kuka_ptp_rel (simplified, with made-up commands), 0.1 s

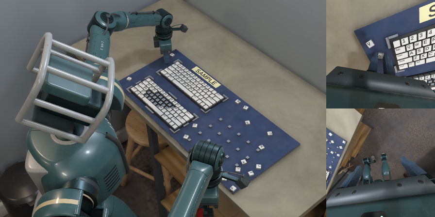R joints 120 41 -95 108 -63 97 -111, 390 -146 289, 0 0 -100, 0 -100 0, 110. L joints 40 99 -74 62 113 -65 -33, 229 734 26, 0 0 -100, 14 -99 0, 15. Torso joints 372. Base. Camera 385 -846 1395, -8 68 -72, 100 4 -7

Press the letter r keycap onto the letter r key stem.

L: PTP_REL {A1 0.19, A2 0.81, A3 0.78, A4 1.11, A5 -0.54, A6 -0.77, A7 0.23}
L: GRIP(11.3)
